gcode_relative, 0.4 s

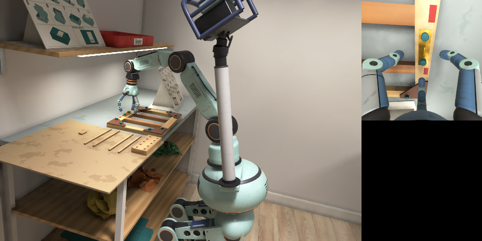R 541 -201 46, 0 0 -100, 90 -44 0, 84, tips 0 -50 147, 43 25 147, -43 25 147. Base. Camera -142 1296 534, 23 -92 -31, -95 -27 12

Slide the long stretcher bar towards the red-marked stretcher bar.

G91 G1 X-44.8 Y3.8 Z19.9 A0.3 B1.1 C3.8 S84.3
